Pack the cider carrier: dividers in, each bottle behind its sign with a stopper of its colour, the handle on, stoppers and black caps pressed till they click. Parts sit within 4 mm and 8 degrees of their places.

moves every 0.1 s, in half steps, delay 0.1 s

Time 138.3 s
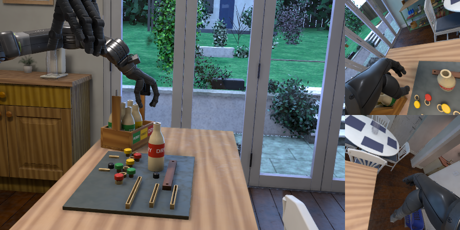C514 R456512417500600500585500447096t515488623i521606624m504606625r487607622l472604602e369500404 L478572583506600497417503445035t515478624i524429625m506428625r490459566l479461559e397513629

L534506409504536505500
L532508412504536505500e542496442
L530510424502532504500e534494448
L522512445502522501500e527504460
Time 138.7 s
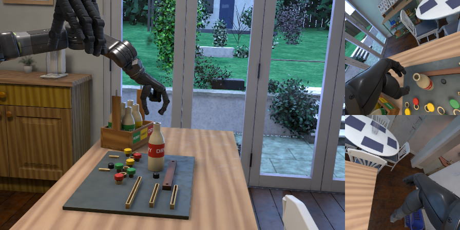C514 R456512416500600500585500447096t515488623i521606624m504606625r487607622l472604602e369500404 L485574566501600499406501466035t515478624i524429625m506428625r490459566l479461559e407513616

L510510468500512500500e516510477
L503504488500506500500e504506493
Le502502497
hold
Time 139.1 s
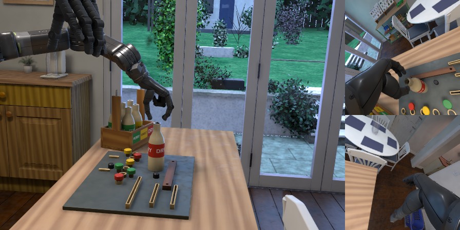C514 R456513416500600500585500447096t515488623i521606624m504606625r487607622l472604602e369499404 L488576558499600501403500478035t515478624i524429625m506428625r490459566l479461559e411514611

hold
L497498501
hold
L496498502
L498500503
hold
